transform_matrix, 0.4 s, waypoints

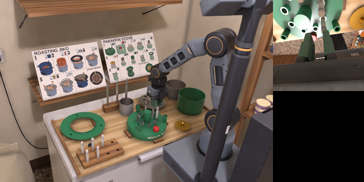R 392 90 181, 1 0 -100, -1 -100 0, 20. Base. Camera -493 788 925, 72 -47 -52, -52 -85 5
matrix: 1.000 -0.011 0.013 0.392 -0.011 -1.000 -0.003 0.090 0.013 0.003 -1.000 0.181; gripper: 0.020
base: 0.000 0.000 0.000

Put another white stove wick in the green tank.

matrix: 1.000 -0.006 0.010 0.387 -0.006 -1.000 -0.002 0.250 0.010 0.002 -1.000 0.158; gripper: 0.028
